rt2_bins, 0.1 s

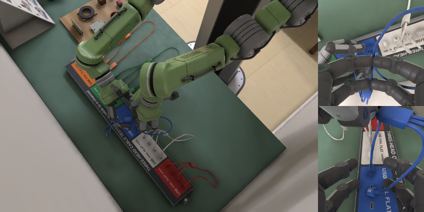R 613 -21 65, 20 83 -52, 97 -23 0, 36, tips 18 -26 147, 18 26 146, -18 26 147, -18 -26 147. L 606 12 138, 12 -9 -99, 57 82 0, 0, tips 18 8 131, 18 -5 131, -18 -7 132, -18 7 132. Base. Camera 829 185 980, -32 -17 -93, -61 79 6

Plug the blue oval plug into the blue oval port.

0 128 128 128 128 128 128 183 128 128 128 128 128 128 128 128 128 128 128 128 128 128 128 128 128 128 255 128 128 128 128 128 128 128 128 128 128 128 128 128 128 128
